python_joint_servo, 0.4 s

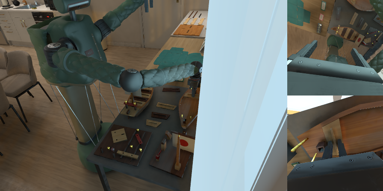R joints 86 12 -101 75 -91 77 -117, 862 109 76, 0 0 -100, 2 -100 0, 18. L joints 130 51 -87 119 -51 106 -98, 523 198 622, 0 0 -100, 14 -99 0, 110. Torso joints 695. Camera 1043 -1044 907, -36 73 -58, 92 39 -8
right.servo_j([1.506, 0.202, -1.769, 1.317, -1.593, 1.344, -2.039])
right.gripper.move(0.018)
left.servo_j([2.261, 0.898, -1.524, 2.085, -0.896, 1.845, -1.711])
left.gripper.move(0.110)
torso.move(0.695)

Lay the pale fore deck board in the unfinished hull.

right.servo_j([1.517, 0.206, -1.763, 1.324, -1.585, 1.356, -2.038])
right.gripper.move(0.027)
